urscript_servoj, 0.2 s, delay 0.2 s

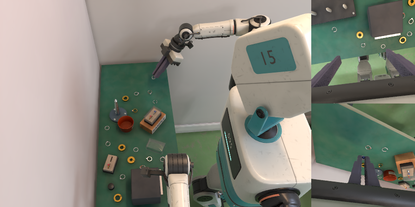R joints 86 118 -96 112 -77 52 -30, 345 -531 102, 50 16 -85, -32 95 -1, 9. L joints 104 34 -89 126 -75 91 -89, 320 99 182, 0 0 -100, 0 -100 0, 128. Torso joints 341. Base. Camera 391 417 1145, -3 -59 -80, -100 5 0
servoj([1.5063, 2.0589, -1.6796, 1.9629, -1.3407, 0.9038, -0.5296]) # right
rq_move(238) # right
servoj([1.8211, 0.5992, -1.5503, 2.1916, -1.3076, 1.5826, -1.5455]) # left
rq_move(0) # left
set_torso([0.341])
set_base([0.000, 0.000, 0.0000])

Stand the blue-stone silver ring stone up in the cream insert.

servoj([1.4693, 1.8859, -1.5501, 1.9504, -1.3500, 1.1253, -0.5920]) # right
rq_move(240) # right
